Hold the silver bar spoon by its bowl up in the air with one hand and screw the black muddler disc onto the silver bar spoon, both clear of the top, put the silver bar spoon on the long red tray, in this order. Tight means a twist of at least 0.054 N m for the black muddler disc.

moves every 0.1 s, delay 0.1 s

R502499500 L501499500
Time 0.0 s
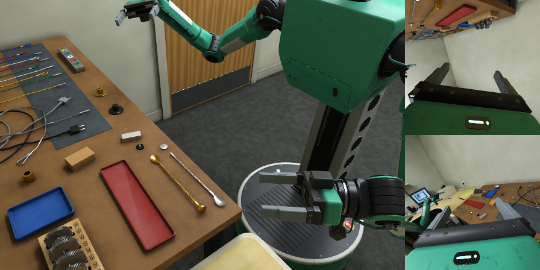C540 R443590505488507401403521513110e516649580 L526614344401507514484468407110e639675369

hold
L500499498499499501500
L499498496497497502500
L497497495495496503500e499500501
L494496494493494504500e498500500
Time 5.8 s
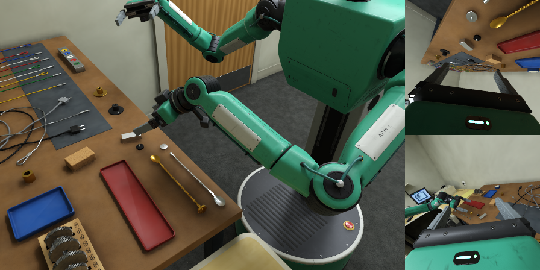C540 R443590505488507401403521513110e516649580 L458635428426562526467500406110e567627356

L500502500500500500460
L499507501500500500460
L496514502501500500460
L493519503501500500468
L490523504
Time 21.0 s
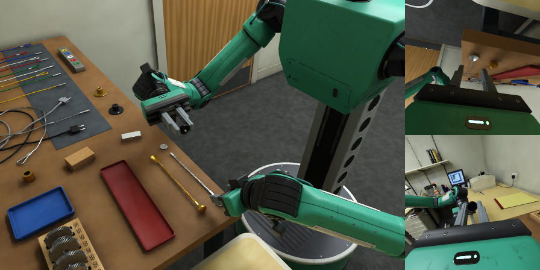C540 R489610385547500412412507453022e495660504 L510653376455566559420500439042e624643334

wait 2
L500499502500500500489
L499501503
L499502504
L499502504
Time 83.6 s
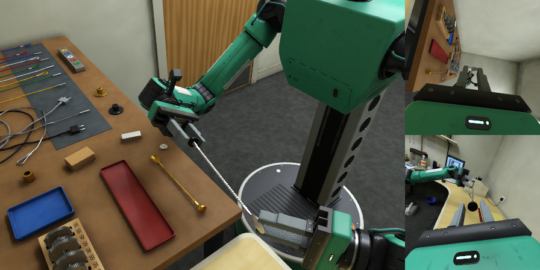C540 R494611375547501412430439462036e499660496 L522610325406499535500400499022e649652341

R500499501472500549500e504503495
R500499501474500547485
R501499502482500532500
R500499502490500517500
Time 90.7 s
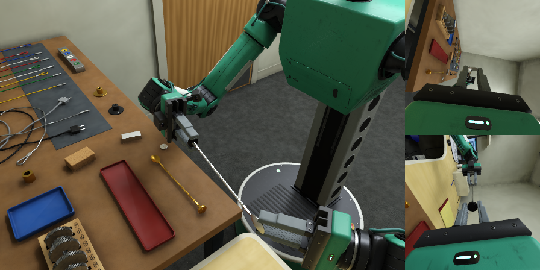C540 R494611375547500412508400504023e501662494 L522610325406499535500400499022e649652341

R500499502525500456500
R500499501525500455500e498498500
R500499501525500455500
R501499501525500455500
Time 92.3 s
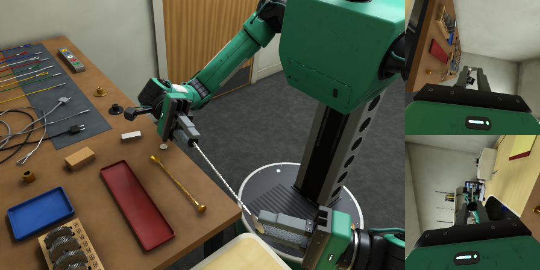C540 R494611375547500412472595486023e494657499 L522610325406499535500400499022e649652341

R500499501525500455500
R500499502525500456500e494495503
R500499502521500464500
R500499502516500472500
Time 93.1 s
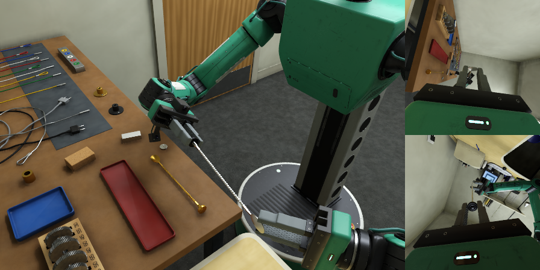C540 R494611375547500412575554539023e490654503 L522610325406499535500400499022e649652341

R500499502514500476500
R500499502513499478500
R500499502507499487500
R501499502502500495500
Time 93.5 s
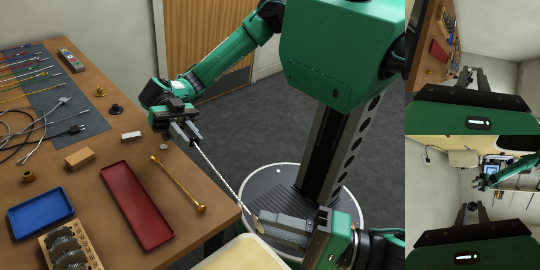C540 R494611375547500412587517546023e488652504 L522610325406499535500400499022e649652341

hold
R500499501
R500499501500500500513
hold
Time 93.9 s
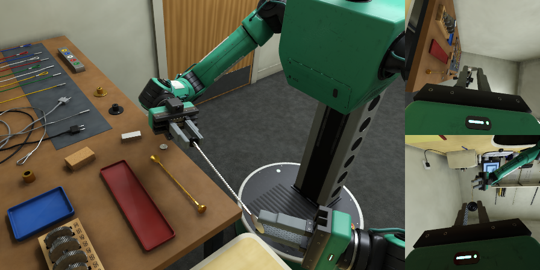C540 R494611375547500412588512547023e488652504 L522610325406499535500400499022e649652341

hold
hold
R500499502500500501500
R500499502498500504500
R501499501494500510500
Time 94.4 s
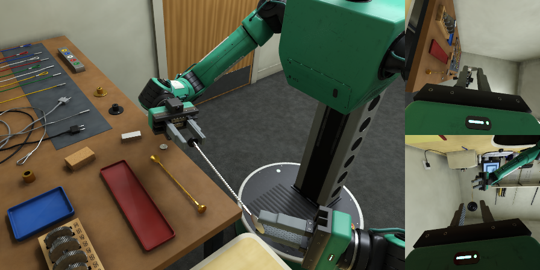C540 R494611375547500412588512546036e488652504 L522610325406499535500400499022e649652341

R501499501486499524500
R501499501479499537500
R500499501475500544500
R500499501475500545500e509508493
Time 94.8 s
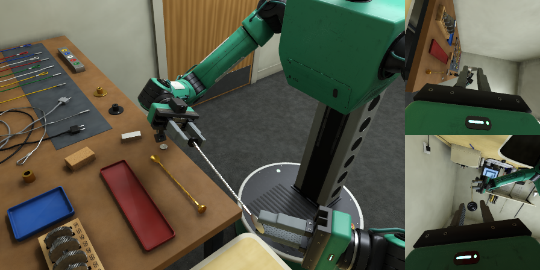C540 R494611375548500412577549541036e490654503 L522610325406499535500400499022e649652341

R501499502474500546500
R500499501474500545500
R500499501474500545500
R500499501475500545500
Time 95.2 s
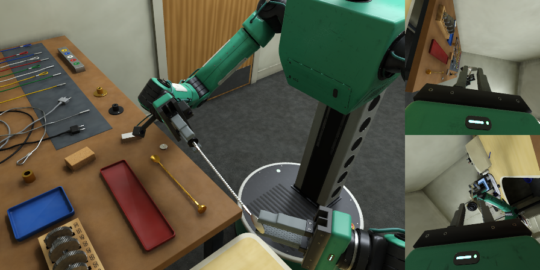C540 R494611375547500412533593518036e493656500 L522610325406499535500400499022e649652341

R500499502475500545500
R500499502474500545500e507505494
R501499502474500545500
R501499501475500545500
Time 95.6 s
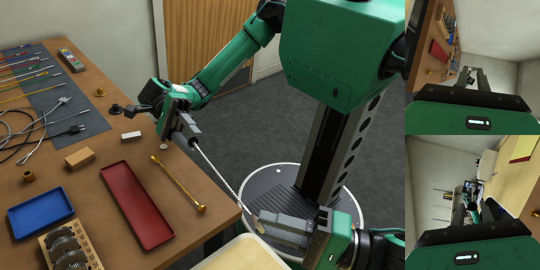C540 R493611375547500412459588478036e495658499 L522610325406499535500400499022e649652341

R500499501475500545500
R500499501476500542500
R500499502485500526500e505503495
hold
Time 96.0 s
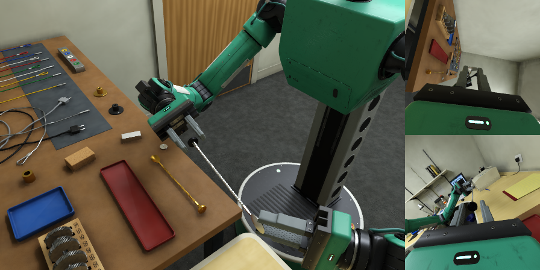C540 R494611375547501412419540457036e497659497 L522610325406499535500400499022e649652341

R501499501499500501500
R501499501500500500485
hold
hold
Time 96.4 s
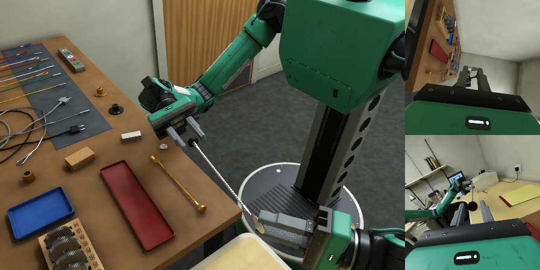C540 R494611375547500412414524454032e498660497 L522610325406499535500400499022e649652341

hold
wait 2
R500499502506500489500
R500499502512500478500
R500499501514500473500
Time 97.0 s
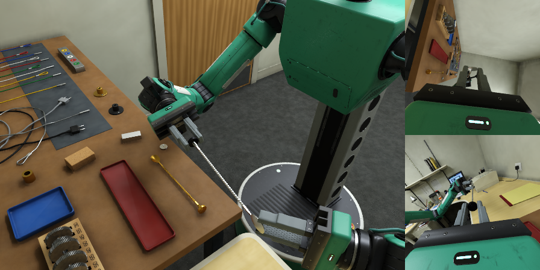C540 R494611375547501412415526455023e497660497 L522610325406499535500400499022e649652341

R500499501515500473500
R500499502515500473500
R500499502515500473500
R500499502515500473500e498499500
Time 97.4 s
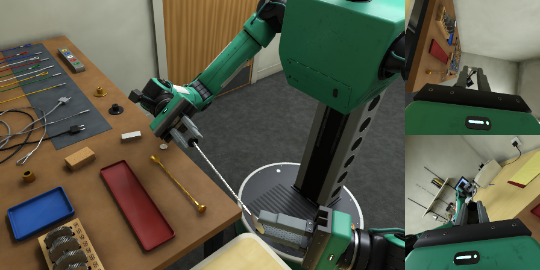C540 R494611375547500412437569466023e496659498 L522610325406499535500400499022e649652341

R500499502515500474500
R500499501511500481500
R500498501507500488500
R500499502505500491500
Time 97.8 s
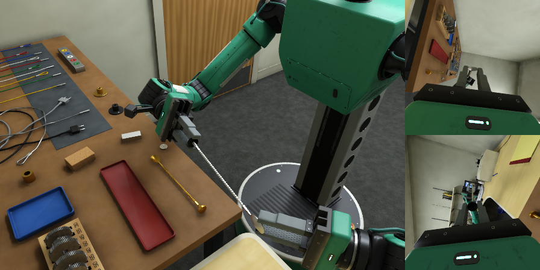C540 R494611375547500412467593482023e495658499 L522610325406499535500400499022e649652341

R500499502505500491500
R500499502505500491500
R500499502506500490500
R500499502509500484500
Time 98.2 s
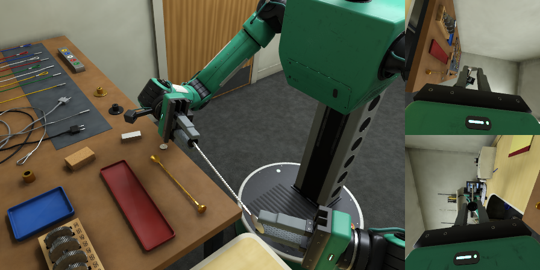C540 R494611375547500412480597489023e494658499 L522610325406499535500400499022e649652341

R500499502513501477500e499499500
R500499502515501474500
R500499502515500475500
R500499501497500506497
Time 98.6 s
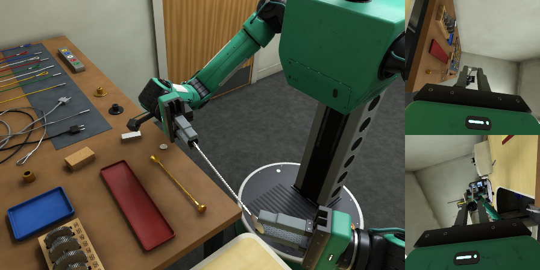C540 R494611375547500412511599506023e494657500 L522610325406500535500400499022e649652341

hold
hold
L500499502
hold
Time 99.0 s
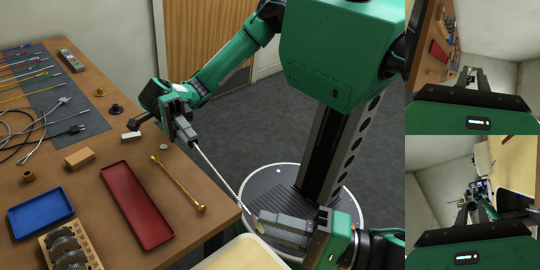C540 R494611375547500412506600504023e493657500 L522610325406499535501400500022e649652341

R501499502500500499500
R501499502501500497500
R501499501502500495500
R500498501503500495500
R500498501503500495500
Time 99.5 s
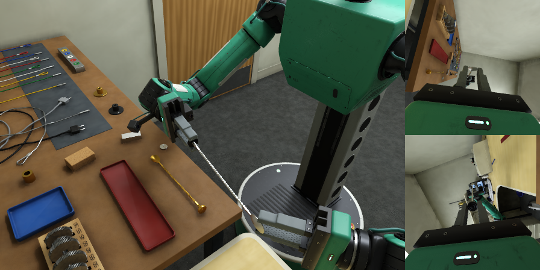C540 R494611375547500412511599506023e493657500 L522610325406500535500400499022e649652341

hold
R501500501500500498500
hold
hold
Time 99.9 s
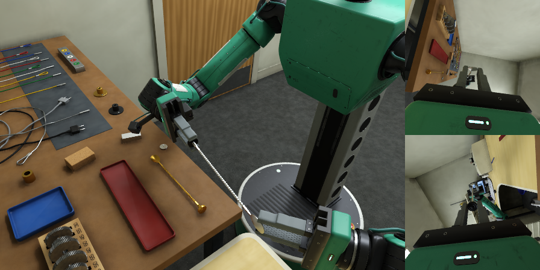C540 R494611375547500412515599508023e493657500 L522610325406500535500400499022e649652341

hold
hold
R500498502501500497500
R500498502503500494500
R500499501504500493500
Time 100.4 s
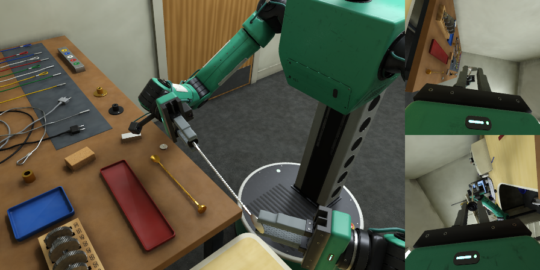C540 R494611375547500412518598509023e493657500 L522610325406500535500400499022e649652341

R501499501503500494500
R501499501502500496500
hold
hold
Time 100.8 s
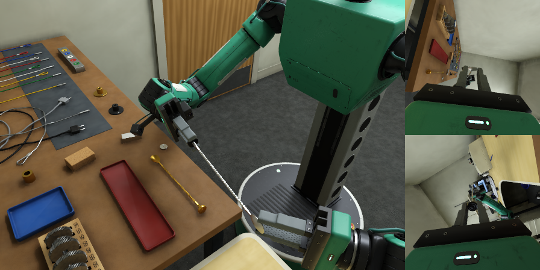C540 R494611375547500412525596513023e493656501 L522610325406499535500400499022e649652341

hold
R500499501500500500521
hold
hold
hold
